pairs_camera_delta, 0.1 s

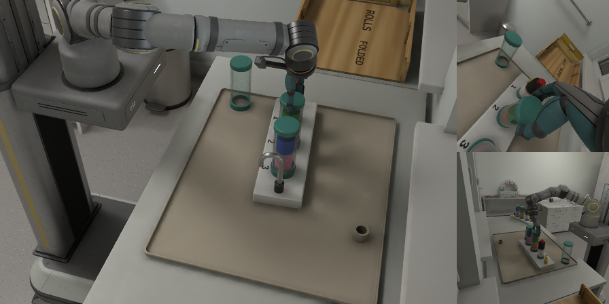R 145 -114 1256, -7 84 55, 29 -51 81, 50, tips 12 9 105, 20 71 105, 6 72 105. Base. Camera 969, 0 -71 -70

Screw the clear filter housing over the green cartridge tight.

position x=+0 y=+0 z=+0 rotation rx=-0.2 ry=+22.3 rz=+21.9 grip=-15 thumb thumb_x=+1 thumb_y=+17 thumb_z=-3 index index_x=-1 index_y=-10 index_z=-1 middle middle_x=+0 middle_y=-9 middle_z=-1 | base forward=+0 left=+0 turn_left=+0.0
